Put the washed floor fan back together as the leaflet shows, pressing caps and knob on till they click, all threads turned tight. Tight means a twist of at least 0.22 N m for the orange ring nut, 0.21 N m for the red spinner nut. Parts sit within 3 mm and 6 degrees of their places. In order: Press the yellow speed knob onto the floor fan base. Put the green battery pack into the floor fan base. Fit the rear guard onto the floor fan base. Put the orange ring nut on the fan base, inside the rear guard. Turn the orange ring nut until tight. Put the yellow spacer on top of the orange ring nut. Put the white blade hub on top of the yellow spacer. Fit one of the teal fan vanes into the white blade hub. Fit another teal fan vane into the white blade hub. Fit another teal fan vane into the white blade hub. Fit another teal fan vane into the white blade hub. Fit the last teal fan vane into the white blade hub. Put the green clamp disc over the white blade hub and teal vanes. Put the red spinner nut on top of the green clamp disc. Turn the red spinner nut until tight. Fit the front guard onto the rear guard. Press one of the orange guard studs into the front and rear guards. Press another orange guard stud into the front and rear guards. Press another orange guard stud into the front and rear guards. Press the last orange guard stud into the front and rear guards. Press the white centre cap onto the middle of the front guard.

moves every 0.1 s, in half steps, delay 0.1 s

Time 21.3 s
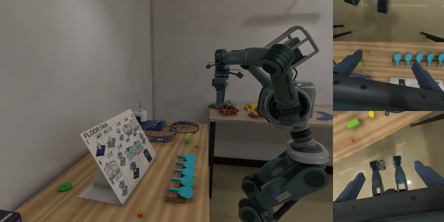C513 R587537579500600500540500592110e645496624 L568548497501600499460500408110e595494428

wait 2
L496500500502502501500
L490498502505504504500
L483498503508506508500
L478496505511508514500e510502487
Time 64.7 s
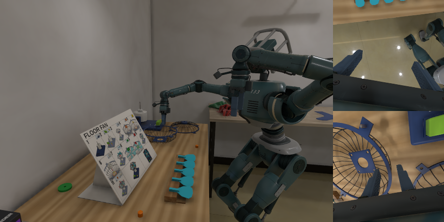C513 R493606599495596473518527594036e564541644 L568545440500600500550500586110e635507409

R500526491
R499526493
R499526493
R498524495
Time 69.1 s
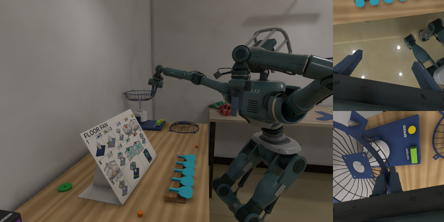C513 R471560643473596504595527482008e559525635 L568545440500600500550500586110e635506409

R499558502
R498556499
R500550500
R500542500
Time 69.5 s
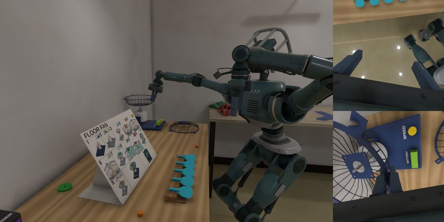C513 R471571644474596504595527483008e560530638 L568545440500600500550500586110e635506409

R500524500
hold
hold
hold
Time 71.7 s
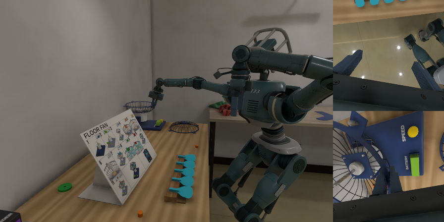C513 R471584643473596504595527484008e561535641 L568545440500600500550500586110e635506409

hold
hold
R498500499498500499523
hold
R500500500
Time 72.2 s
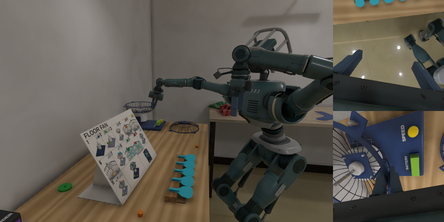C513 R471584643473596504595527484013e561535641 L568545440500600500550500586110e635506409

hold
hold
hold
R504484500e505486502
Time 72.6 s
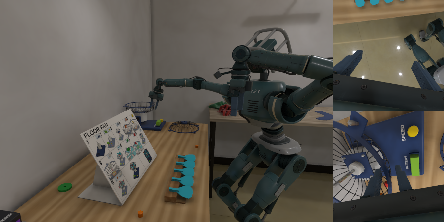C513 R471584643473596504595527484031e561535641 L568545440500600500550500586110e635506409

R512454497
R512432483498508499500
R499430462493522497500
R481454430485540494540
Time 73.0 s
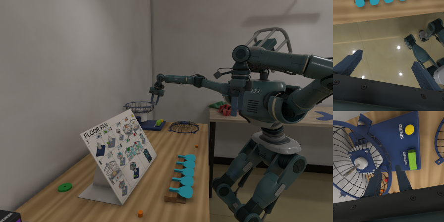C513 R473572640474597503594526476031e561529640 L568545440500600500550500586110e635506408

R463488401477558492540
R453512383472568494540
R451522380470570500534
R451520380470570504500
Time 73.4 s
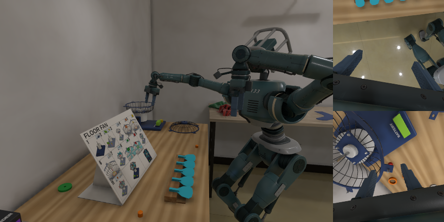C513 R465572619478598497577515438058e552528629 L568545440500600500550500586110e635506408

R451518384471570507500
R456514397476562509500
R464512423483546510500
R479506454488528508500
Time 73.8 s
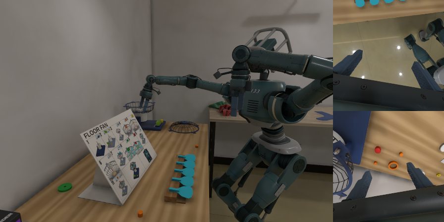C513 R455575596471595490539502408079e545530617 L568545440500600500550500586110e635506408

R491502481494512504500
R497500497
R499500502500500500500
hold
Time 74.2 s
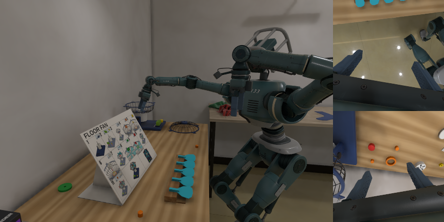C513 R453576592467594489531500405079e544530614 L568545440500600500550500586110e635506408

hold
B502498502
B507492506
B514484512
B521477519
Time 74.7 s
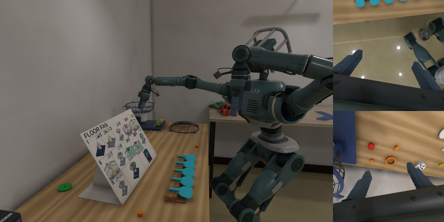C513 R452576591467594489531500405079e542531615 L568545440500600500550500587110e635506409

B526472523
B529470525
B528470525
B525473523
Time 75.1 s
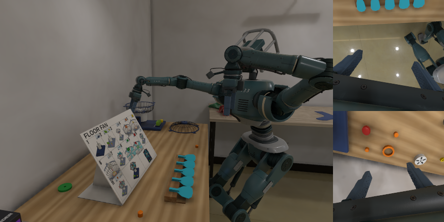C513 R433576587468594486538500408079e519530616 L560545444500600500543500590110e628506419

B520478519
R503498499 B514485513
B507493506
hold
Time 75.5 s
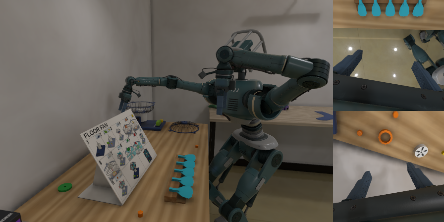C513 R421576582469594485543499410079e508531616 L554545446500600500539500592110e625506424

hold
hold
hold
hold
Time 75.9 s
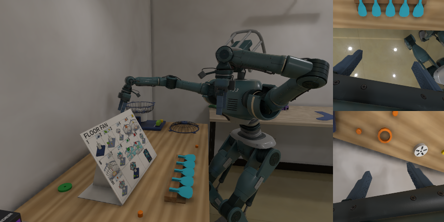C513 R421576582469594485543500410079e508530616 L554545446500600500539500592110e625506424

hold
R500530500
R500564500
R500594500
R501610498
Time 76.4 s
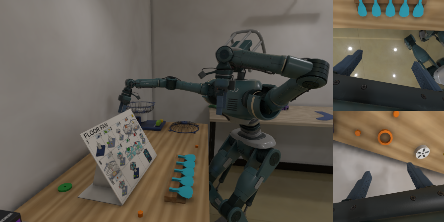C513 R420582582469594485543500410079e507533617 L554545446500600500539500592110e625506424

R501620498
R501614498
R501594498
R500564500502500501500
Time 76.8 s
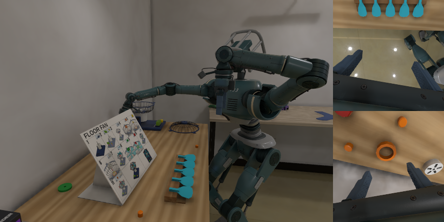C513 R420607582469594485543499410079e506544617 L554545446500600500539500592110e625506424

R500532500
hold
hold
hold
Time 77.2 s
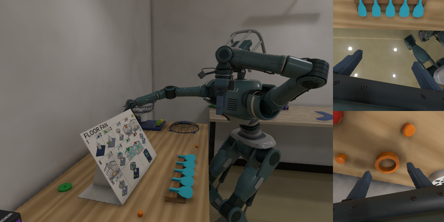C513 R420616582469594486543500410079e506549616 L554545446500600500539500592110e625506424

hold
R500500500
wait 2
R499512502500500500492
R499524502
R500528500
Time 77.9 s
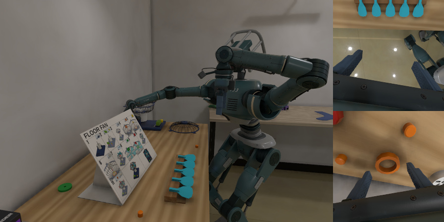C513 R420617582469594486543500410074e506549615 L554545446500600500539500592110e625506424

R502524501
R500512500
R500504500
hold
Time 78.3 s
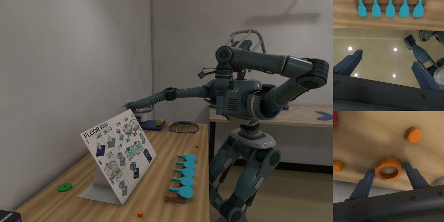C513 R420621582469594486543500410071e506552614 L554545446500600500539500592110e625506424

R500500500498500499460
R500500500498500499460
R500500500500500500460
R500500500500500500460
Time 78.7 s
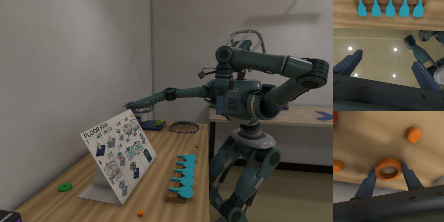C513 R420621582469594485543499410054e506552614 L554545446500600500539500592110e625506424

R500500500500500500490
R500500500500500500490
R500500500500500500490
R500500500
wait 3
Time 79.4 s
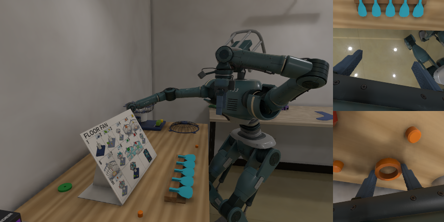C513 R420621582469594485543499410053e506552614 L554545446500600500539500592110e625506424

hold
R500470500
R500436500
R500404500
R500388500
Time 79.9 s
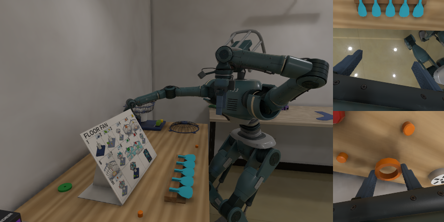C513 R420612582469594485543500410053e506548616 L554545446500600500539500592110e625506424

R503380503500498500500
R506380511500496500500
R512392536500490500500e515450531
R521404562501482498500e525456546
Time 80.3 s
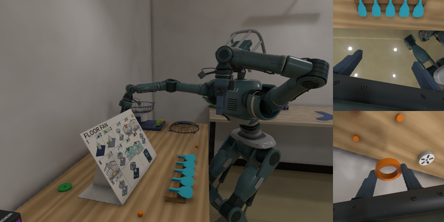C513 R421587584469594484545500411053e508537620 L554545446500600500539500592110e625506424

R530428585501476498500
R537450599501472498500
R540462607498470499500
R540466607498470499500
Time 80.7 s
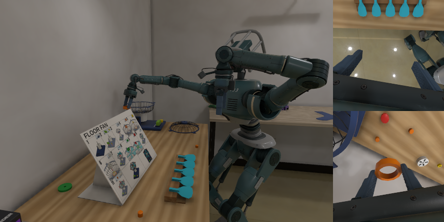C513 R428572603473594479561500420053e514531633 L554545446500600500539500592110e625506424

R539468609501470498500
R538470607503470499500
R539468609500470500500
R539472609500470500500
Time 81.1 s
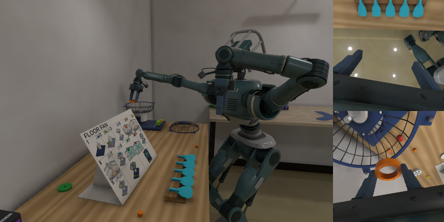C513 R437565626478594474577500436053e521531644 L554545446500600500539500592110e625506424

R537498599501472498500
R533530584503476499500
R517562549502486501500
R506578520
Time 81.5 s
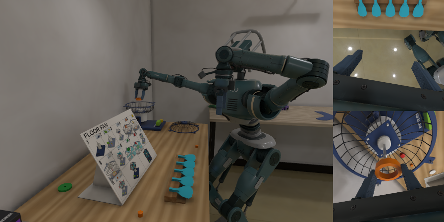C513 R444567646484594470588500452053e525532649 L554545446500600500539500592110e625506424

R501574503
R500558500500500500500
R500532500
hold
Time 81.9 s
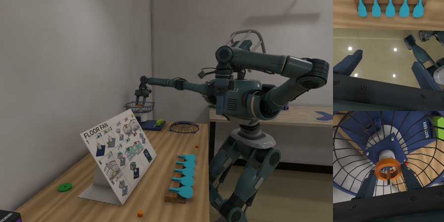C513 R444582647484594470588500453053e527538652 L554545446500600500539500592110e625506424

hold
R500500500
hold
R500500500
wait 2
R500502500
R500506500
R500510500498500499500
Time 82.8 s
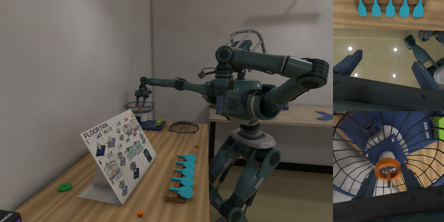C513 R444582647484594470588500453053e527538652 L554545446500600500539500592110e625506424

R499512502
R500512500
R500510500
R502510501
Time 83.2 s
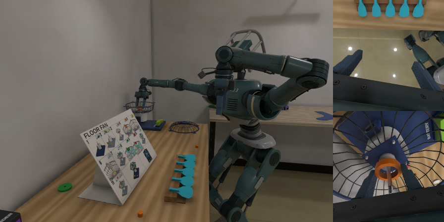C513 R444585647484594469588499453053e527539652 L554545446500600500539500592110e625506424

R502512501
R500512500
R500510500
R500510500
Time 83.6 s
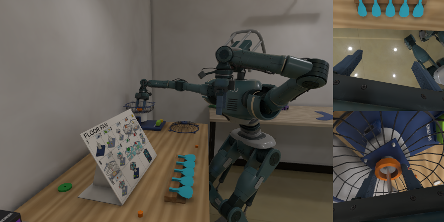C513 R444587647484594469588499453053e527540653 L554545446500600500539500592110e625506424

R500512500
R500508500
R500500500
hold
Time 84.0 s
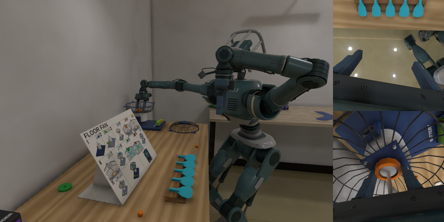C513 R445589647484594469588499453054e527541653 L554545446500600500539500592110e625506424

hold
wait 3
R501500498500500500510
hold
R500500500
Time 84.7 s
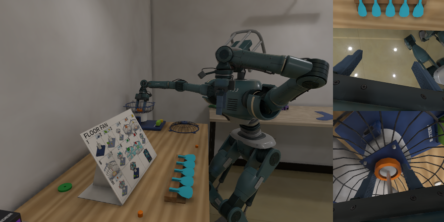C513 R445589647484594469588500453061e528541653 L554545446500600500539500592110e625506424

hold
R500500500501500498500
R500500500510500493500
R501502503520500489500
